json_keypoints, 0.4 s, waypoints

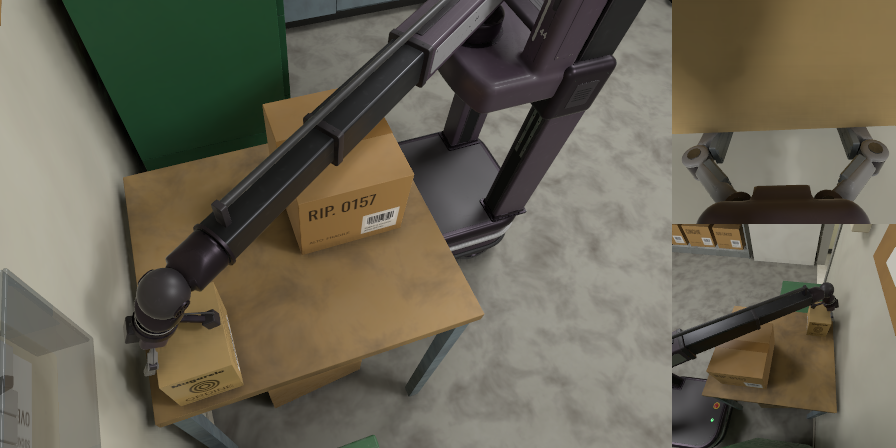R 947 554 122, 41 0 -91, 0 100 0, 70. Camera 737 892 935, -19 -50 -85, -95 32 2
{"arm": {"points": [897.4, 553.5, 231.5, 947.1, 509.1, 122.0, 946.7, 599.0, 122.3]}}

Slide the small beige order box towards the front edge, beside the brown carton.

{"arm": {"points": [829.5, 553.0, 231.4, 878.6, 508.3, 121.8, 878.5, 598.1, 121.9]}}
